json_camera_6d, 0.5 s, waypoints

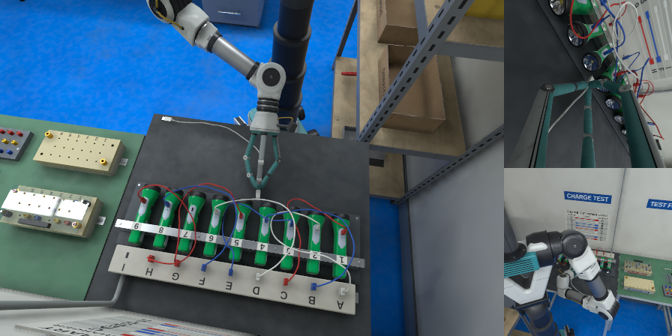R 19 48 814, -11 99 13, -89 -4 -45, 1, tips 0 -7 199, 6 3 200, -6 3 200. Base. Camera 1594, 0 -42 -91
{"arm": {"position": [0.019, 0.048, 0.814], "rotation": [0.435, 0.161, -0.886, -0.894, -0.039, -0.446], "gripper": 0.001, "thumb": [0.000, -0.007, 0.199], "index": [0.006, 0.003, 0.200], "middle": [-0.006, 0.003, 0.200]}, "base": [0.000, 0.000, 0.000]}

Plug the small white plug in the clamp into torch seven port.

{"arm": {"position": [0.010, -0.006, 0.793], "rotation": [0.579, 0.214, -0.787, -0.814, 0.092, -0.574], "gripper": 0.000, "thumb": [0.000, 0.001, 0.197], "index": [-0.004, -0.003, 0.195], "middle": [0.005, -0.003, 0.196]}, "base": [0.000, 0.000, 0.000]}
